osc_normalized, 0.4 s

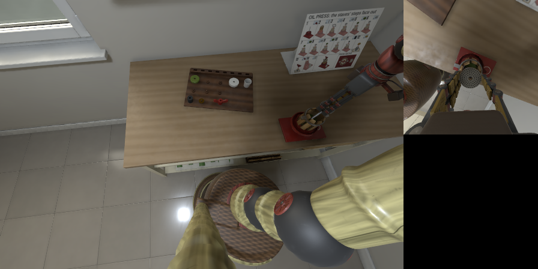R 473 -227 240, 0 0 -100, 70 -71 0, 56. Base. Camera 30 202 779, 35 8 -93, 23 -97 0

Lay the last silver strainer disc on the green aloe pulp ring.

[-0.012, -0.009, -0.047, 0.000, 0.000, 0.000, 0.30, 0.000, 0.000, 0.000]
